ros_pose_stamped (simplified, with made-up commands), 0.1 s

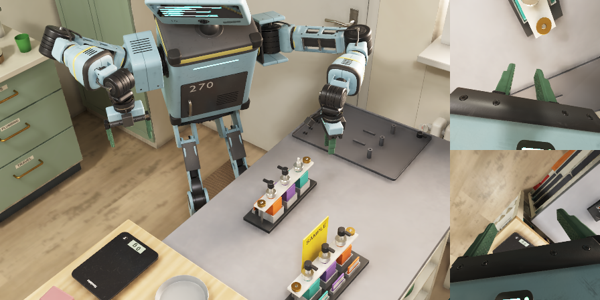R 403 -362 324, 0 0 -100, 0 100 0, 110. L 509 291 175, 0 0 -100, -98 18 0, 36. Base. Camera 1808 -424 1362, -75 20 -63, 30 95 -6
right_pose: {position: {x: 0.4026, y: -0.3620, z: 0.3240}, orientation: {x: 0.000, y: 1.000, z: 0.000, w: 0.001}}
right_gripper: {position: 0.1100}
left_pose: {position: {x: 0.5088, y: 0.2912, z: 0.1746}, orientation: {x: -0.641, y: 0.767, z: -0.002, w: 0.001}}
left_gripper: {position: 0.0361}
base: {forward: 0.0000, left: 0.0000, turn_left: 0.000}

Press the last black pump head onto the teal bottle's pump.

right_pose: {position: {x: 0.4025, y: -0.3620, z: 0.3241}, orientation: {x: 0.000, y: 1.000, z: 0.000, w: 0.001}}
left_pose: {position: {x: 0.4958, y: 0.3416, z: 0.1621}, orientation: {x: -0.724, y: 0.690, z: -0.002, w: 0.001}}
